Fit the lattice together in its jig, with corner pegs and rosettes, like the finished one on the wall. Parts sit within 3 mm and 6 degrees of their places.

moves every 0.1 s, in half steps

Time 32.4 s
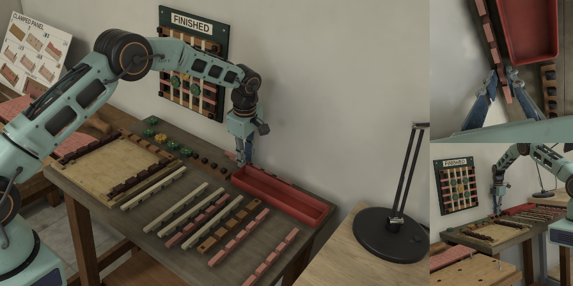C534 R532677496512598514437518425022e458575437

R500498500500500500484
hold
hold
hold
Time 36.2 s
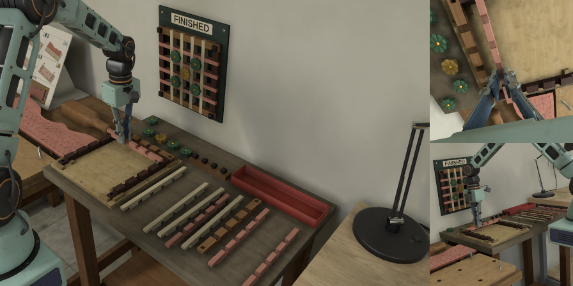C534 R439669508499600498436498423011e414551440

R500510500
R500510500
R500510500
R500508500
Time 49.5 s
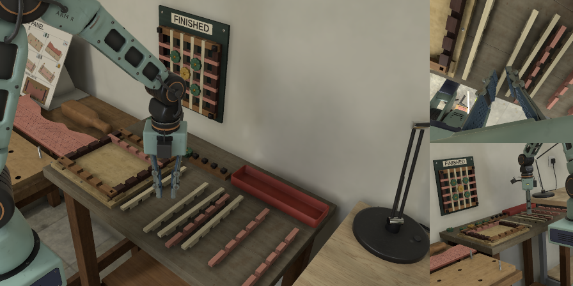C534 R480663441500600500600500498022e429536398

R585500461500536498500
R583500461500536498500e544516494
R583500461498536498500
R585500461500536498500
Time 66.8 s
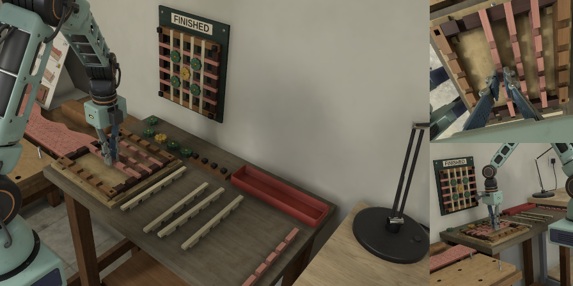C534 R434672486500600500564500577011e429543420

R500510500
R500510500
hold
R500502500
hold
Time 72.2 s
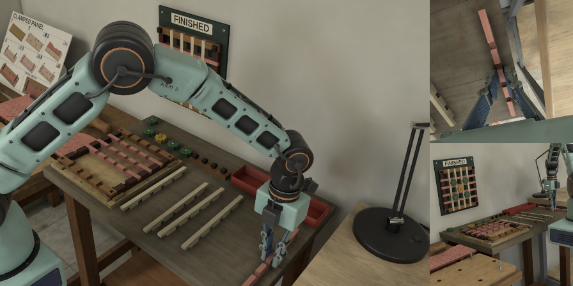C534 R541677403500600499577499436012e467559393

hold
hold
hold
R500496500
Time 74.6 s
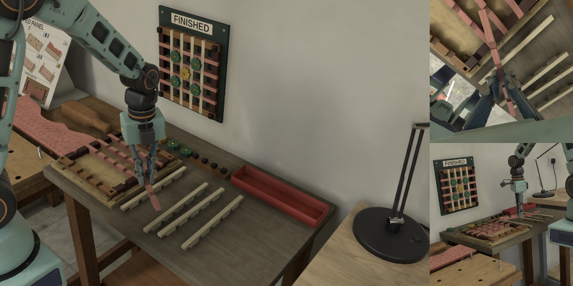C534 R461664455501600499591500541011e425535400

R409500560500464502500
R409500560500464500500
R411500560500466500500
R411500560502466502500
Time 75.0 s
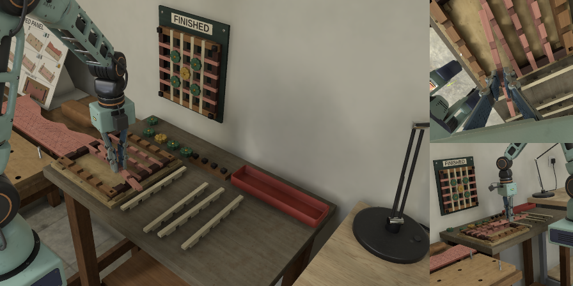C534 R440664469501600499577500564011e422535405

R416502555502466502500
R430506548500470502500e509510529
R453516532500482502500e514512527
R477524516502492502500
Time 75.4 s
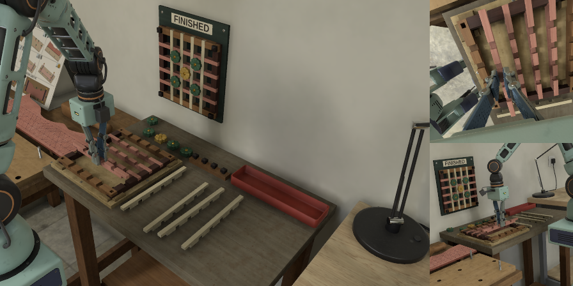C534 R427666477500600499564500577011e423537411

R494518505
R500506500
hold
hold
hold
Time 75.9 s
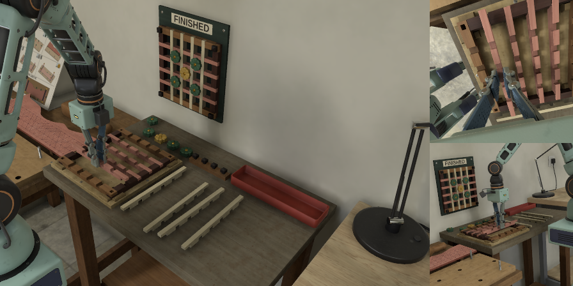C534 R427668477500600500564500577011e423538412

R500504500498500500500
R500508500
R502510500
R502508500
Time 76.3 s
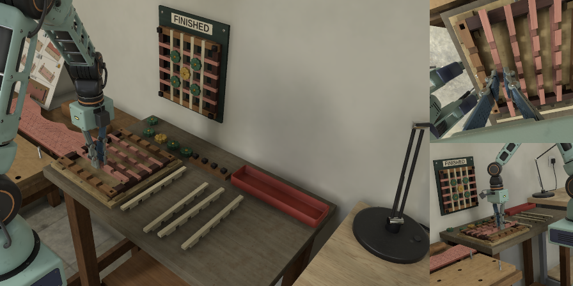C534 R427669477500600499564500577011e424539414

R500508500
R498510500
R498510500
R500510500
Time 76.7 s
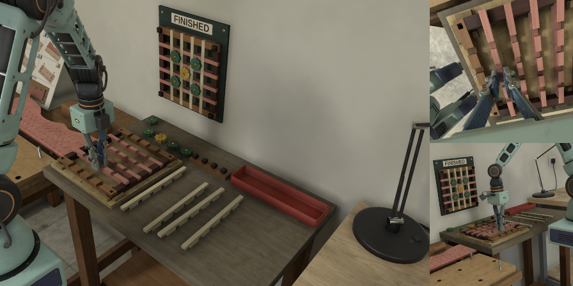C534 R427671478500600500564500577011e425539415

R500510500
R500508500
R500508500
R500508500
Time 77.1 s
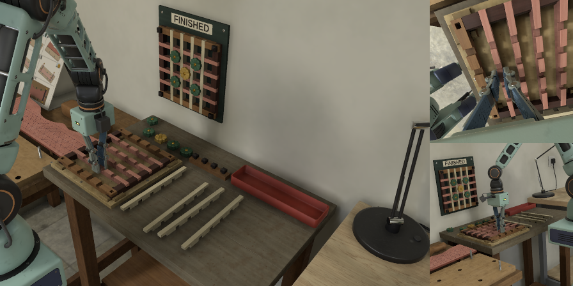C534 R427673478500600500564500577011e426540416

R500506500
hold
hold
R500502500500500500510
R500502500500500500509
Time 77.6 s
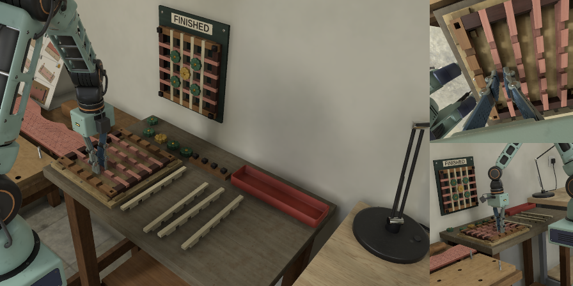C534 R427674478500600500564500577012e426540416

hold
hold
R500492500
R500476500
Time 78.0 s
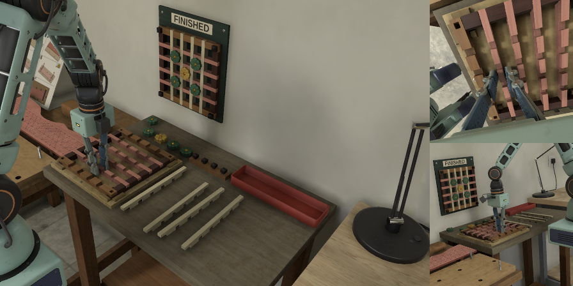C534 R427674478500600500564500577020e426540416

R506462497500506500500
R514454495500516500500
R521460492500524500503
R529474491500530500503
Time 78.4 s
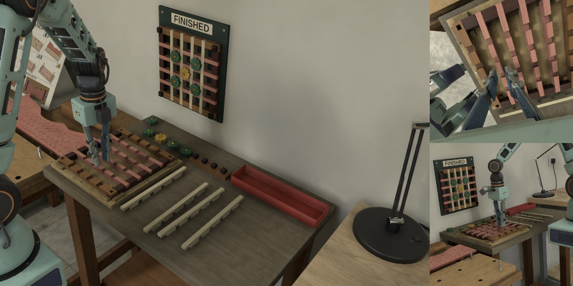C534 R430665476500600500572500570022e422537410

R533490489500534500500
R533500487498536500500
R533500487500536500500
R531500489500534500500
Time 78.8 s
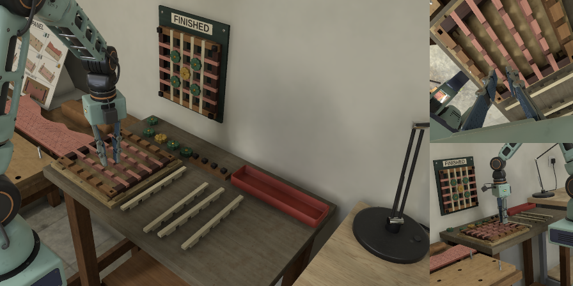C534 R437663474500600500588500548023e422536408

R531500487500534500500
R531500489500534500500
R533500487500536498500
R533500487500536498500
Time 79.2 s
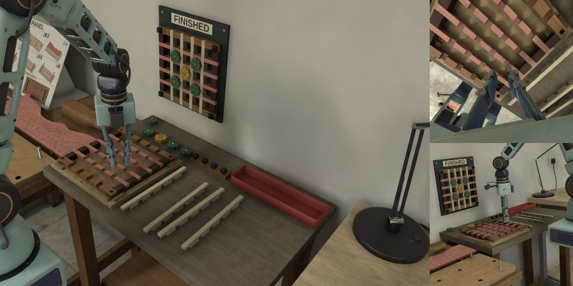C534 R443663472500600500596500527023e423536408

R533500487500536500500
R533500489500534500500
R533502489500534500500
R531500489500536500500
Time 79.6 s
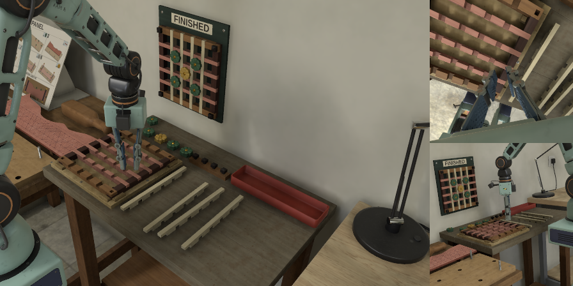C534 R451664469500600500600500496023e424537407

R531500487500536500500
R531500487500534498500
R531500489500534498500
R533500489500534500500
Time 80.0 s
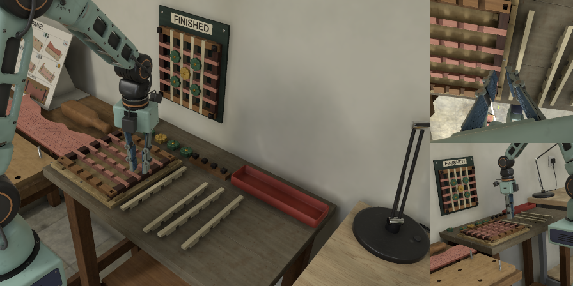C534 R458664466500600500595500470023e425537407

R533500487500534500500
R531502487500534500500
R529508489500534500500
R529520489500532500500
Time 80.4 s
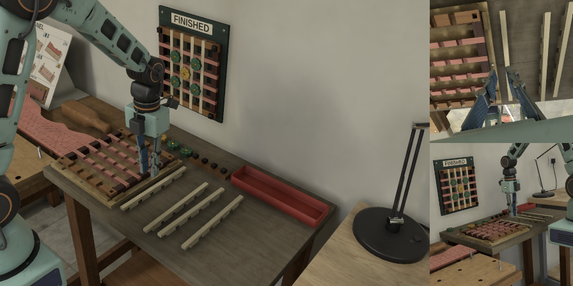C534 R465664464500600500584500446023e427538408

R523526492500524498500
R514530495500512498500
R504524500500504500500
R500512500
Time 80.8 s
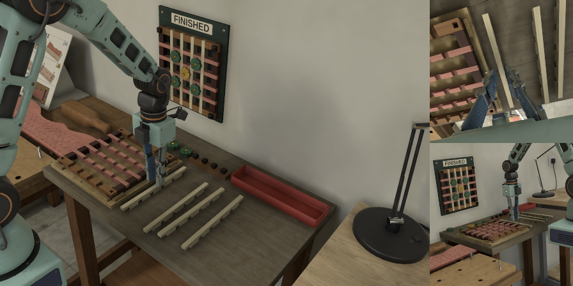C534 R469670462500600500577500436023e431540411

R500502500
hold
hold
R500508500
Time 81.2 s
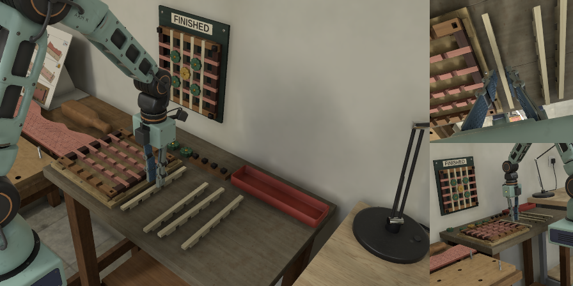C534 R469670462500600500577500436023e431540411

R500518500
R500522500
R500520500
R500518500
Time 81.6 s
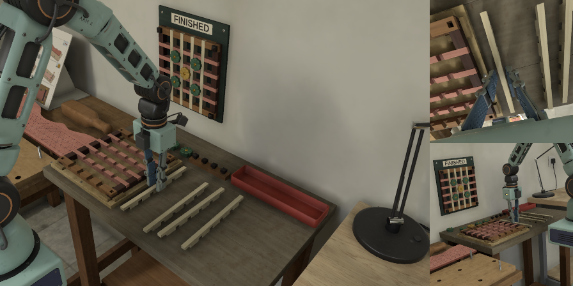C534 R469675462500600500577500436023e433541413

R500516500
R500510500
hold
hold
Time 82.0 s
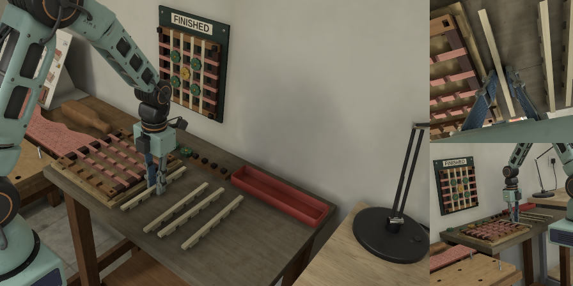C534 R469677462500600500577500436023e434542414

R498500500500500500483
hold
hold
hold
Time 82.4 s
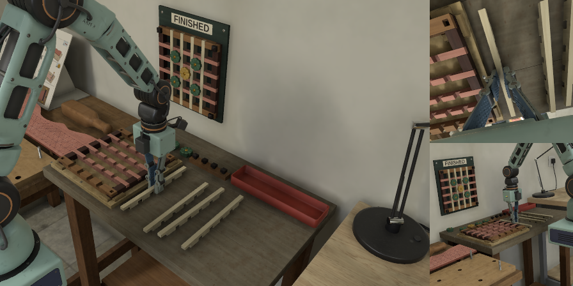C534 R468677462500600500577500436011e434542414

hold
hold
R500496500
R502484500
R500468502
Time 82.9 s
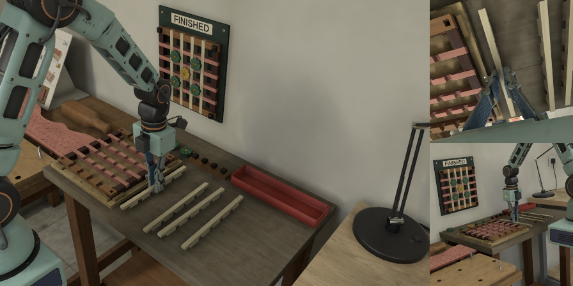C534 R469676462500600500577500436011e433541413

R491448507
R479438516
R457454538
R435478558
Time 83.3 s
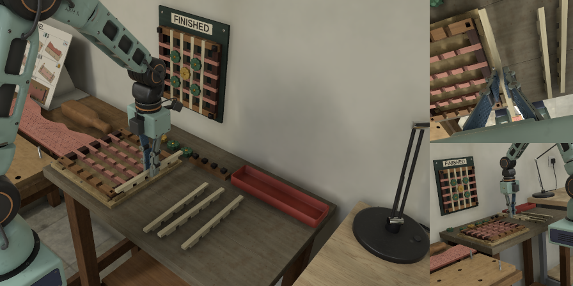C534 R463664467500600500577500436011e427538410

R425496567
R422500569
R421502567
R423500565
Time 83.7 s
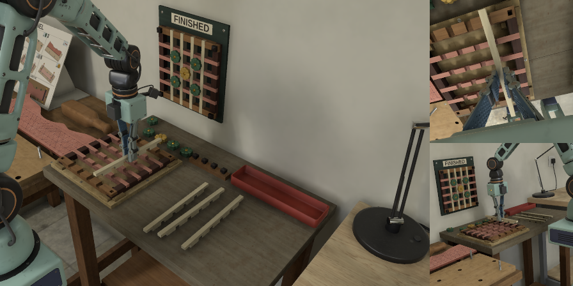C534 R447664481500600499577499436011e423539416

R423500565
R425500565
R433504560
R442508551
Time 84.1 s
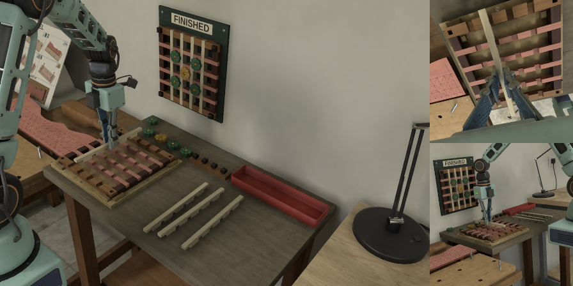C534 R430664495500600499577499436011e419543425

R465518531
R485522513
R496516504
hold
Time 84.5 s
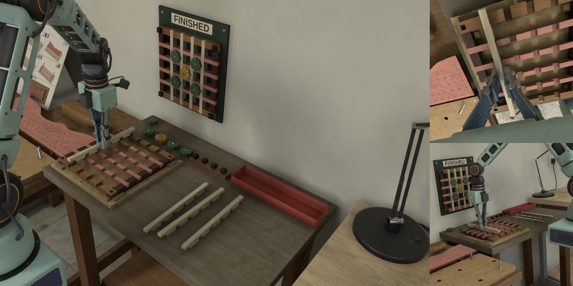C534 R425668500500600500577500436011e419545429

hold
hold
R500504500
R498508500
R500510498
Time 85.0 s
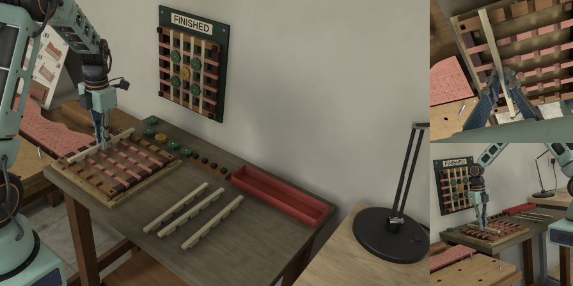C534 R425669500500600500577500436011e419545430

R500510500
R500510500
R500510500
R500508500
